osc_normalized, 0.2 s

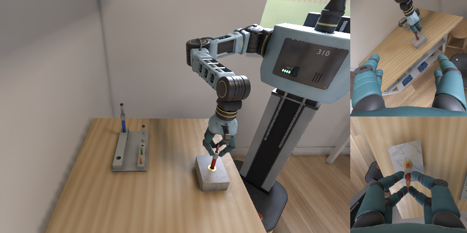R 502 -89 121, 0 -1 -100, 60 -80 1, 12, tips 19 -15 130, 19 13 131, -19 4 131, -19 -7 130. L 407 237 320, 42 -70 -57, -88 -18 -43, 112, tips 19 66 131, 19 -66 131, -19 -66 131, -19 66 131. Base. Camera 957 97 551, -64 -52 -56, -67 74 8

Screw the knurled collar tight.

[-0.007, 0.055, 0.000, 0.011, 0.008, -0.686, 1.00, 0.000, 0.000, 0.000, 0.000, 0.000, 0.000, 0.000, 0.000, 0.000, 0.000, 0.000, 0.000, 0.000, 0.000, 0.000, 0.000, 0.000, 0.000, -1.00, 0.000, 0.000, 0.000, 0.000, 0.000, 0.000, 0.000, 0.000, 0.000, 0.000, 0.000, 0.000, 0.000, 0.000, 0.000]
